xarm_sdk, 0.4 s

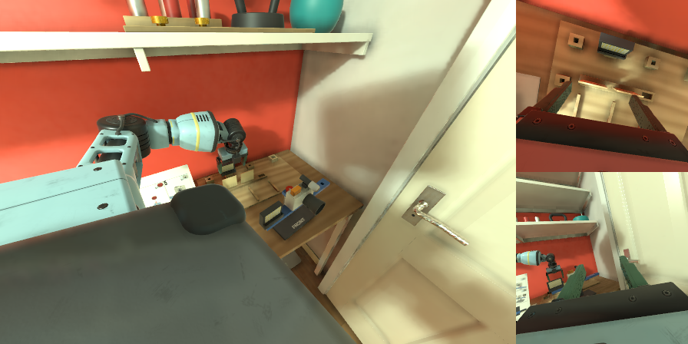R 386 -176 262, 63 69 36, 74 -67 -1, 62. L 413 625 150, 5 31 -95, 99 -13 1, 104. Base. Head 51 39. Camera 111 67 617, 49 61 -63, 78 -63 0
right.set_servo_cartesian([386.2, -176.3, 261.9, -1.7, -69.2, -130.3])
right.set_gripper_position(480)
left.set_servo_cartesian([412.8, 624.6, 150.1, 179.2, -18.4, 82.6])
left.set_gripper_position(805)
base.move(0.0, 0.0, 0.0)
head.move(50.9, 38.7)

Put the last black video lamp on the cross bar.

right.set_servo_cartesian([386.4, -176.3, 261.8, -1.7, -69.2, -130.3])
left.set_servo_cartesian([438.0, 712.7, 115.1, 180.0, -19.6, 81.0])
base.move(0.0, 0.2, 0.0)
